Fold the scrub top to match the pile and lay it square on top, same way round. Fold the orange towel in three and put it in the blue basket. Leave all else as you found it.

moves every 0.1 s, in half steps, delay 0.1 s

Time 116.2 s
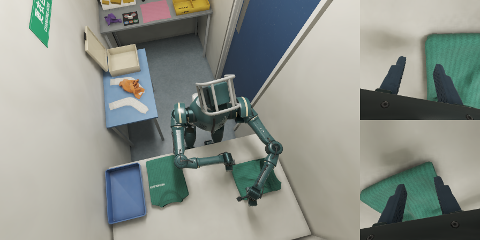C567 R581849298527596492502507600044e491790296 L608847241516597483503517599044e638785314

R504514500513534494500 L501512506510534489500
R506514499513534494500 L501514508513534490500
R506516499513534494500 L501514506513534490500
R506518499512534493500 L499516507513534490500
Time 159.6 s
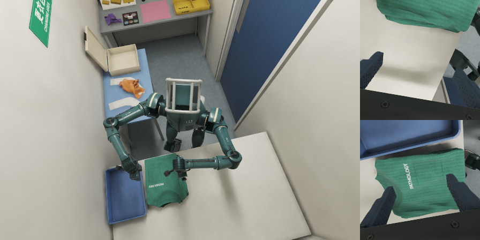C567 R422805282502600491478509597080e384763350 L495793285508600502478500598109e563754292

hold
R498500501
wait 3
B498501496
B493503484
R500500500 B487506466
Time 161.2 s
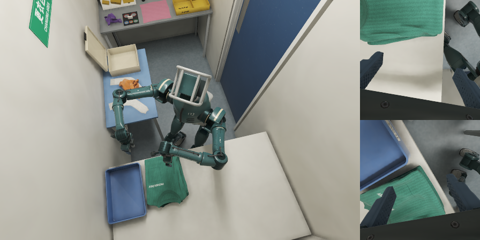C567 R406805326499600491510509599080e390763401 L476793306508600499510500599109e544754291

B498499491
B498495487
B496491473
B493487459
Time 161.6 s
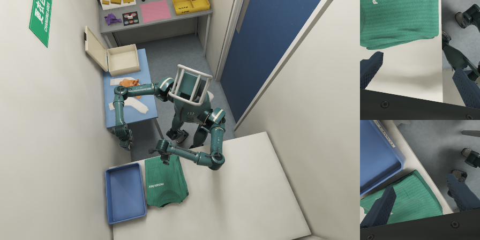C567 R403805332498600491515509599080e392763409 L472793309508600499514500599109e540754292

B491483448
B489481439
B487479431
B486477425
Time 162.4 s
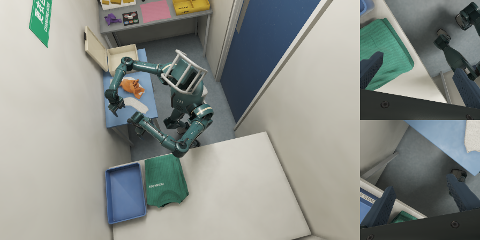C567 R378805399495600492551509586080e395763471 L433793352508600496550500586109e492754309

B487478428
B488480436
B490482445
B493486455
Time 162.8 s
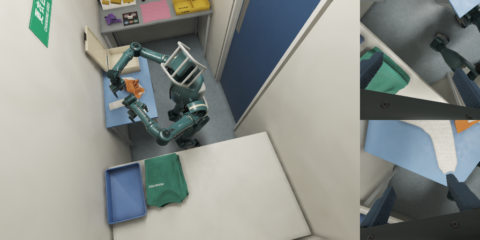C567 R376805437494600493567509574080e408763505 L421793380506600494567500575109e468754326

B495490466
B497494479
hold
hold
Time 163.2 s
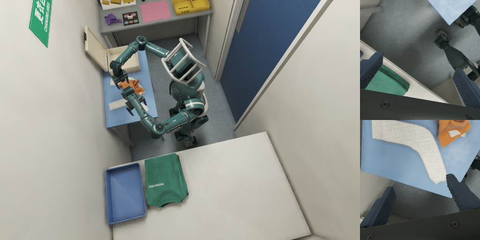C567 R377805453493600494573509568080e417763520 L417793392506600494573500568109e458754336

hold
hold
hold
hold
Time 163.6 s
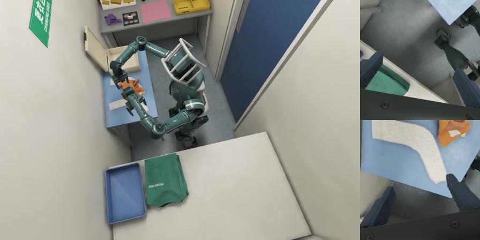C567 R377805452493600494573509568080e417763520 L417793391506600494573500569109e458754336

B500498500
B500494500
B500489500
B500485500
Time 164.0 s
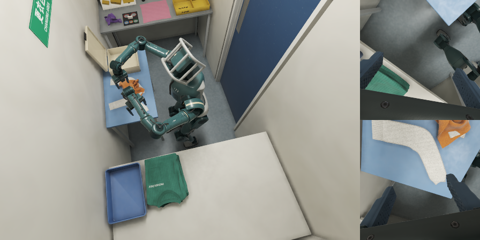C567 R377805453493600494573509568080e417763521 L417793392506600494573500569109e458754337

B501482500
B501478500
B501474500
B500471500
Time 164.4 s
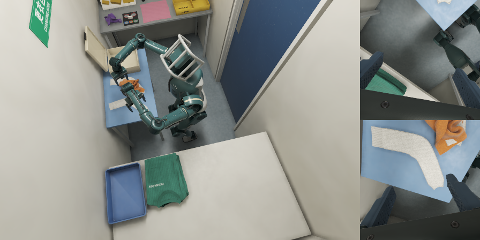C567 R374805461493600494573509568080e415763528 L414793400506600494573500569109e456754344

B500469500
B501466500
B501464500
B501462500
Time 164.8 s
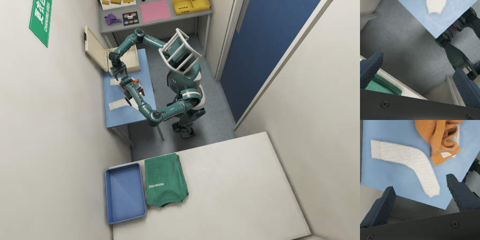C567 R371805474493600494573509568080e412763541 L411793413506600494573500569109e453754356

B501461500
B501460500
B501460500
B501460500
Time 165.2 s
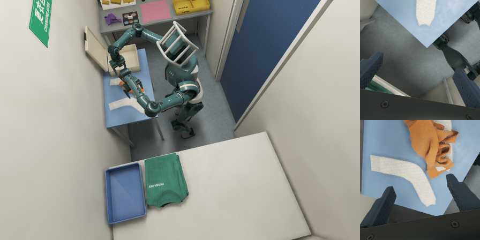C567 R367805490493600494573509568080e407763556 L407793429506600494573500569109e449754372

B501461500
B501462500
B501463500
B501465500
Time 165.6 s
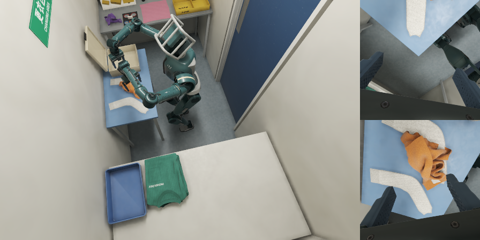C567 R363805506493600494573509568080e403763572 L403793445506600494573500569109e445754388

B500467500
B500470500
B501472500
B501476500
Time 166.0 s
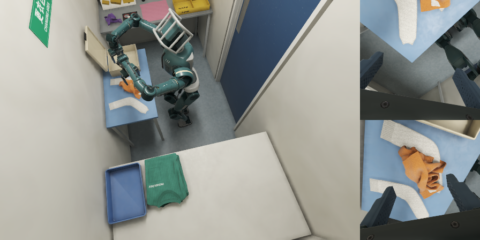C567 R360805519493600494573509568080e400763586 L400793458506600494573500569109e441754401

B501479500
B500483500
B500487500
B500492500
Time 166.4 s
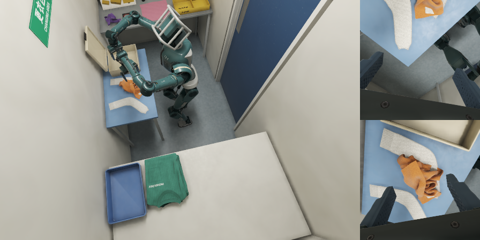C567 R357805527493600494573509568080e397763594 L397793466506600494573500569109e439754410

B500496500
hold
hold
hold
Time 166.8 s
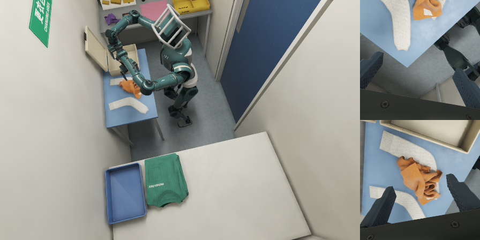C567 R357805528493600494573509568080e397763597 L397793468506600494573500569109e438754412

hold
R504506500502484499520 L501514502500492500480
R508510499502470499500 L503528503501482502500
R510514498502464499500 L503536503501478502500
R508512499502462499500 L503534503501478502500
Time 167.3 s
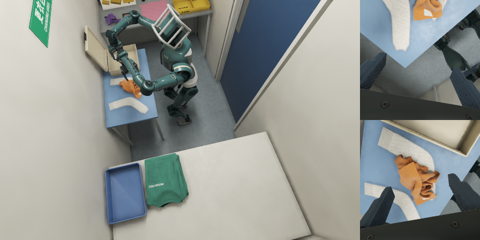C567 R358806528494600494565508575090e397764597 L397795468506600494569500573096e438755412

R511514500504462498500 L504534505501480502500
R511514500504462498500 L502534505502480504500
R510514498503462501500 L503536503502480504500
R508512499503464501500 L503534503501478502500
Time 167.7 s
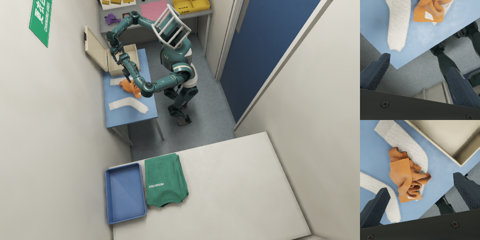C567 R360809528497600495543506590100e396766597 L398803469504600496557501582089e438757410

R511512500502464499500 L504534505501478502500
R511514500504464498500 L502534505501478502500
R509514500504462498500 L502534504503480503500e502506495
R508512499504462498500 L503534503502480504500
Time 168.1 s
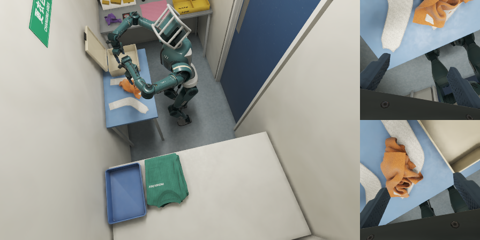C567 R362812528498600496517504598100e396768597 L399810470503600497543501590089e438760409

R510512498502464499500 L503534503501480502500
R510514498502464499500 L504534505501478502500
R508514499502462499500 L502534504501478502500
R508512499504462498500 L503534503501478502500
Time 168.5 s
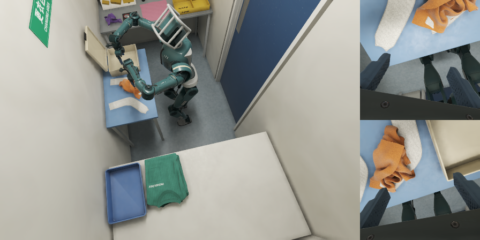C567 R364814528499600498490502600100e396770597 L399817470502600499529501596089e438762408

R511512500504464498500e499500498 L503534503503480501500
R511514500502466499500e500500500 L503532503502482504500
R506508499500478500500 L502520504501488502500
hold
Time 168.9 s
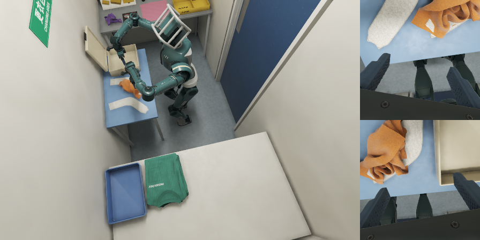C567 R366817527500600500464500593100e395770597 L400824471500600500515500599089e438764407

L500500500
hold
R497504499500500500460 L499504498500500500460
R491522495497504499460 L490530498502506499460
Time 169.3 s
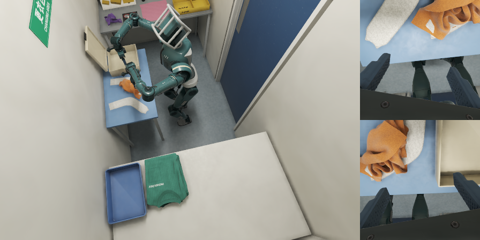C567 R366817527500600500461500592100e395770597 L400825471500600500512500599089e438765407

R485544491492508497460 L481560497504514498460
R482556488489510496460 L476578495504520500465e487540501
R480556489489510496500 L473578494506520499500e488538503
R480554489488510497500 L475576493506518499500
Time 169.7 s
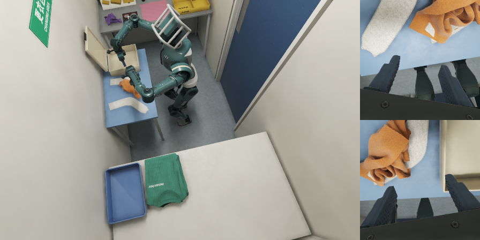C567 R364825526502600495465505594072e395775597 L397835470501600502521498598056e436770407

R482556488488510497500 L475576493504518500500
R480556489490510498500 L476576495504518500500
R482554488490510498500 L476576495504518500500
R481554487488508497500 L476576495504518498500
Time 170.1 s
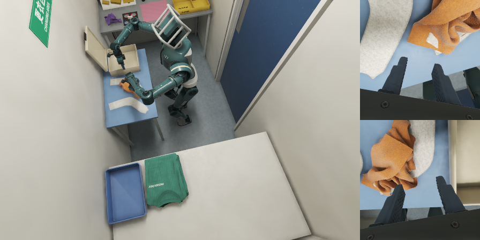C567 R360836523504599487472513595050e394781597 L391851469502600505534494594039e434780408

R482550488488508497500 L478572494504516498500
R489532494493506499500 L486546498504510500500
R497512497
hold
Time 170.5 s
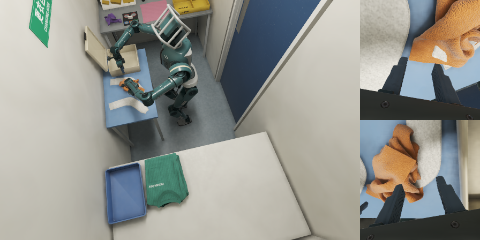C567 R356846521505598480478521595050e394787596 L387865468505600508543491590039e432788410

L500498500
hold
hold
L498498501
hold
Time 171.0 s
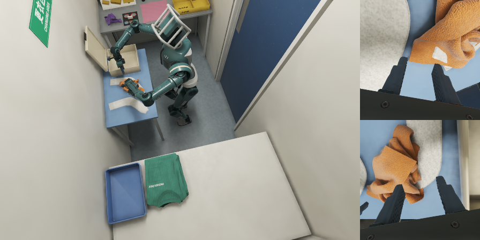C567 R356846521504598480478521595050e394787596 L387865468504600508544491590039e432788410

hold
hold
R494512492497500499494 L501506502e497496503
R490524483495500498500 L503512501
R488534477495500498500 L502516499
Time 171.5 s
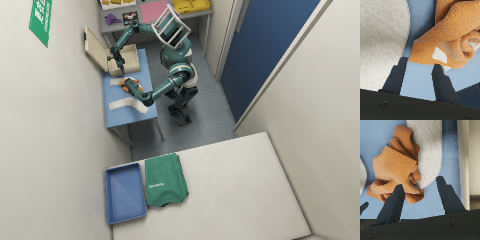C567 R356847521504598479478521595049e394788596 L387865468504600508544491590039e432788410

R490534478495500498500 L502520499
R494534481495500498500 L502520499
R495532483493500499500 L503520501
R495532485494500501500 L502520499
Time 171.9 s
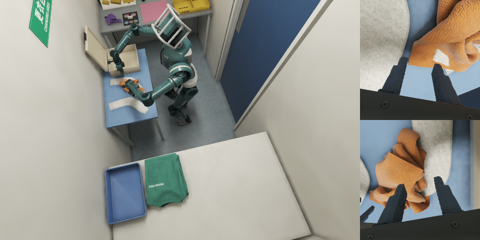C567 R354854516506597475478525594044e392792592 L387869468504600508544491590039e431790411

R496534486494500501500 L502522499
R497536488 L501524502
R500536489 L501526502
R500538491 L501526502
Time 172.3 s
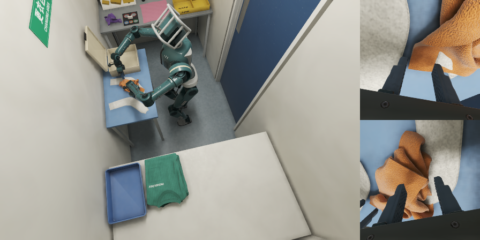C567 R353861513506596471478529593044e392796590 L387874468504600508544491590039e431792411

R501536493 L501524502
R502522495 L500516500
R501506497
R500500500
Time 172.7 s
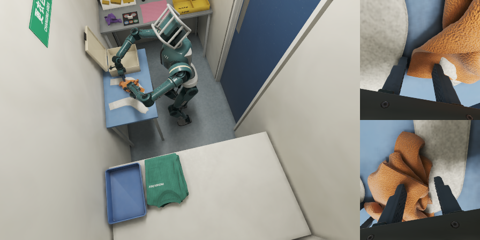C567 R353868512506596472478529593044e392800588 L387878469504600508544491590039e431795412

hold
hold
hold
L499500498500500500493
L498500495
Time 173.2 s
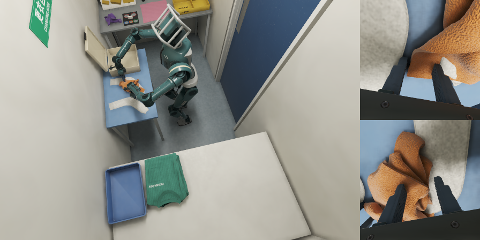C567 R353868512506596471478529593044e392800588 L387878468504600508544491590039e431795412

hold
hold
L500502500
L500506500
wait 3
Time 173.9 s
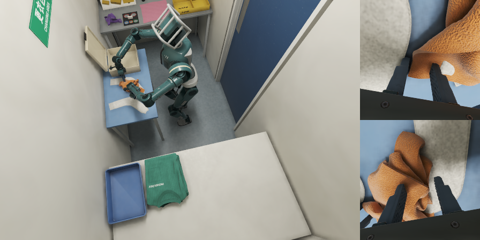C567 R353868512506596471478529593044e392800588 L387879468504600508544491590032e431795412

R500504500
R499508498
R499510498
R500508500500500500494 L500504500500500500495
R500506500
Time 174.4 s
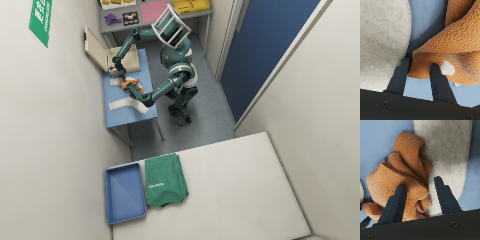C567 R353869512506596471478529593044e392800587 L387879468504600508544491590032e431795412

R500502500500500500492 L500504500500500500496
R499500498
R499500498500500500492 L499504498499500498496
R501500497
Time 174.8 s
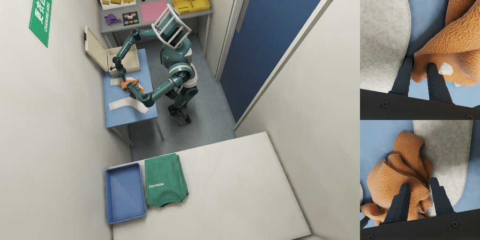C567 R353869512506596471478529593028e393801587 L387879468504600508544491590020e431795412

L498504496
R499500498
hold
hold
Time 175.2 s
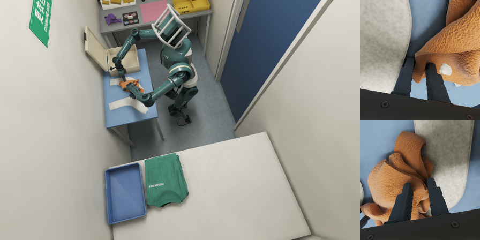C567 R353869511506596471478529593024e393801587 L387879468504600508544491590020e431795412

R500500500500500500503
R500500500500500500495 L499504498500500500495
hold
L498504496498500501491
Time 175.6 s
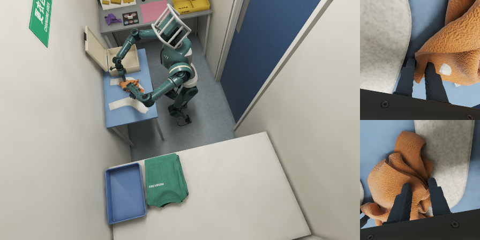C567 R353869511506596471478529593022e392800587 L387879468504600508544491589015e431795412

hold
R498502501502500499493 L500504496498500501505
hold
R500502500500500500500
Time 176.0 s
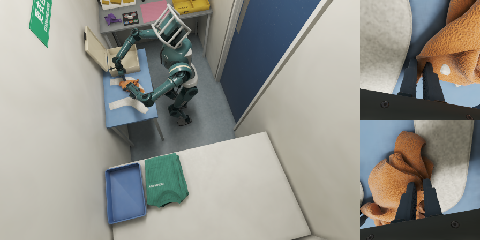C567 R353869511506596472478529593012e392800587 L387879467504600508544491590013e431795412

L500504500
R500500500500500500494 L500504500500500500494
R500500500500500500494 L499504498500500500494
L499504498500500500495
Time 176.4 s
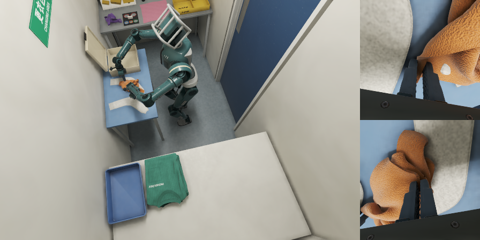C567 R353869511506596472478529593004e392801587 L387878467504600508544491589007e431795412

hold
hold
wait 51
R499480498501508497500 L499482498500502500500e497482499
R501458497500514496500e497472508 L498460501500504500500
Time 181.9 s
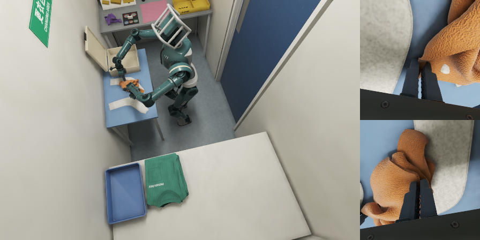C567 R353869511506596472479529593004e392801587 L387878467504600508544491589006e431795412

R502446499500518496500 L497446503498504501500
R504452500502518495500 L497448503498506501500
R504460500503524492500 L496454502500510500500
R503466501504530489500 L497456499500514500500
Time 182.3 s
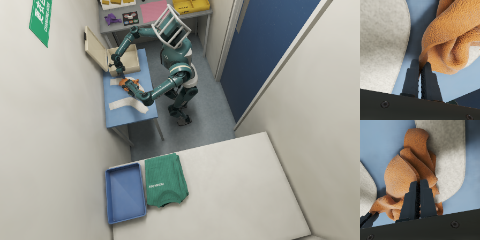C567 R354859511506596472492529595004e392795589 L386868468504600507547492588006e431789411

R502468504506534489500 L497458497499516503500
R503468503506536489500 L497458497497516503500
R504468505506536489500 L497460499496518502500
R503470507506536489500 L497460499498518501490
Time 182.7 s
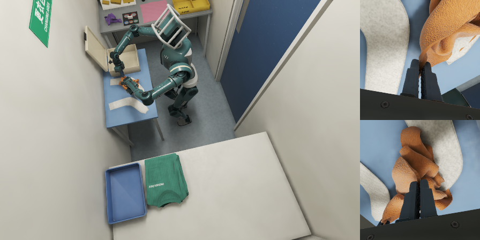C567 R355852511507596473518525595004e392791589 L386859467503600506557494582005e432785410

R501472508507536490500 L496462500498518501500
R503474507507536490500 L495464498498518501500
R504476509506536489500 L495466498496518502500
R502478510506536489500 L495468498497518503500
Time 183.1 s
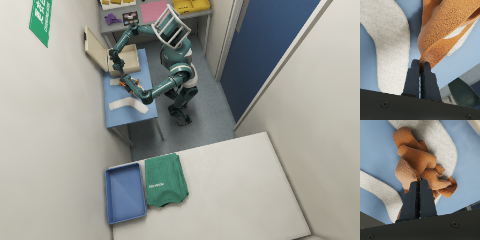C567 R355847513508597476544518588004e392788590 L385851467503600504567495574004e432781410

R502480510506536489500 L497468497497518503500
R505482511506536489500 L497470497499518503500e501478502
R504484514506536489500 L495472498498518501500
R505488515506536489500 L495474498498518501500
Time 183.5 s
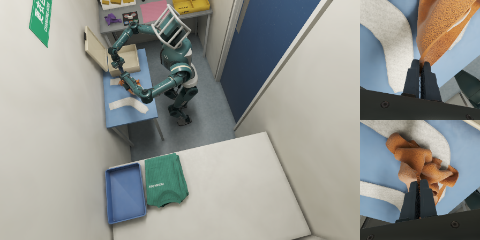C567 R356842515510597477567511574004e392785591 L384845467501600502576498565004e432777410

R503492516506536489500 L495476498498518501500
R504494514505534491500 L494478496497518503500
R502496510504522494500
hold
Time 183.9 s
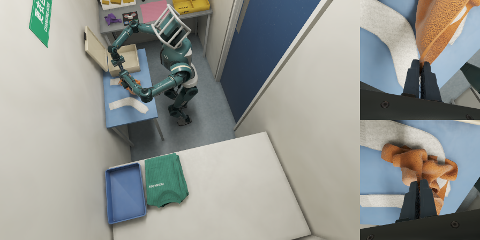C567 R357841518511597478583503555004e392784593 L383840466500600500584500555004e432775411

L500500500500502500500
hold
hold
hold
R503476503500504504500 L497476499499504503500
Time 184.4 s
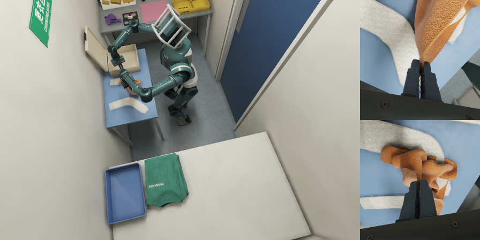C567 R357841519512597479584502554004e392784593 L383840466500600500584500554004e432774411

R507450506497510508500 L495450498497510508500
R508434508496512511500e513460529 L494436496496512511500
R507436506498512510500e513462525 L494436496495514509500
R504438505498512510500 L494438496495514509500
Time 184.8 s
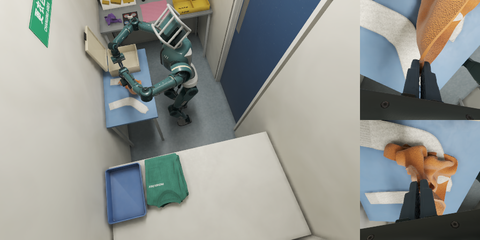C567 R358833520506597477587507550004e394779597 L382832466495600498587505550004e433771410

R505438507497514508500 L494438496493512510500
R506438508497514508500 L494436496494512511500e512462501
R507438506498512510500 L494436496496512511500
R506438504500512509500 L497438497495512509500
